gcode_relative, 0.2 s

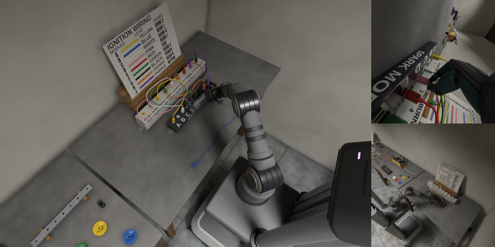R 541 -200 930, 84 2 -54, -1 100 3, 0, tips 9 33 103, 14 45 106, 6 36 55. Base. Camera 136 379 1873, 31 -43 -85, -81 -59 1

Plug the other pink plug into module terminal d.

G91 G1 X-1.2 Y-1.1 Z-3.4
M100 (middle) 0.0 1.0 -1.5
